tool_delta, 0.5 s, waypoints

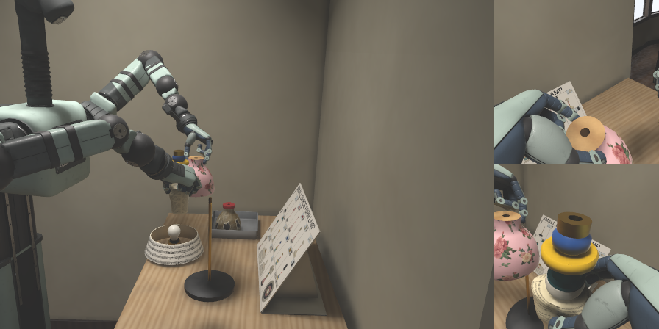R -156 344 962, -15 80 58, 97 0 25, 41, tips 12 10 104, 20 64 105, 5 62 105, -8 37 47. L -132 312 1129, -8 82 -57, -99 -1 13, 26, tips 14 -10 105, 14 -60 105, 5 -38 53, -9 -36 47. Base. Camera 1457, 1 27 96, 100 -3 0

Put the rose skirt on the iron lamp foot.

R500501500500500500485t503519497i499490498m500492498r500500500 L474462501502500497485t502477496i502522493m500500500r500500500 B500500500
